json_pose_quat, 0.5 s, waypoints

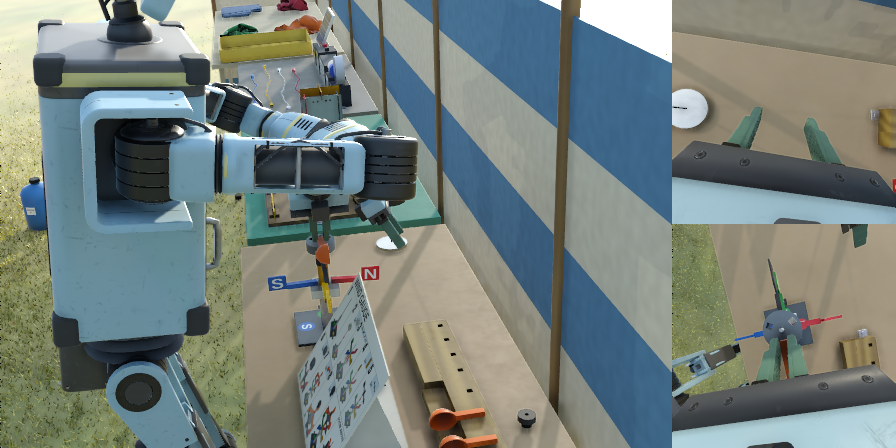R 316 88 940, 6 35 -94, 98 -17 0, 11. L 535 249 824, 47 -16 -87, -29 -96 2, 60. Base. Camera -43 -1413 1644, 23 88 -41, 96 -28 -7
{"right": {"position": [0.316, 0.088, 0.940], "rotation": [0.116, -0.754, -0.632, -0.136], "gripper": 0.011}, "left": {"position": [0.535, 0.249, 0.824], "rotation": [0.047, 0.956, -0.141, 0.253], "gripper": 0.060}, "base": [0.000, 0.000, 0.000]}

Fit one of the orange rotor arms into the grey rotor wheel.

{"right": {"position": [0.316, 0.088, 0.942], "rotation": [0.115, -0.754, -0.632, -0.135], "gripper": 0.000}, "left": {"position": [0.536, 0.249, 0.824], "rotation": [0.048, 0.955, -0.142, 0.255]}}
